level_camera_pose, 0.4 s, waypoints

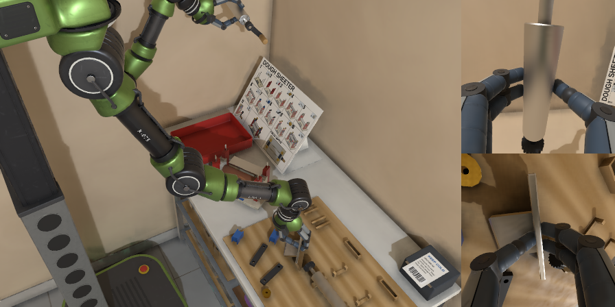R 218 1171 806, 41 90 -12, 87 -43 -26, 2, tips 0 -9 144, 12 9 146, -12 9 146. L 19 632 1346, 94 17 31, -16 98 -5, 29, tips 0 24 144, 12 -22 146, -12 -22 146. Base. Camera 1223, 0 69 73, 100 0 0
R554793452541590488587457474002t500500500i500500500m500500500 L505658587594517531484598495029t500500500i500500500m500500500 B500500500

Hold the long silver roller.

R555793452541590488587457474004t500498500i500502500m500502500 L505658586594517531484599495014t500470486i500524491m500525490
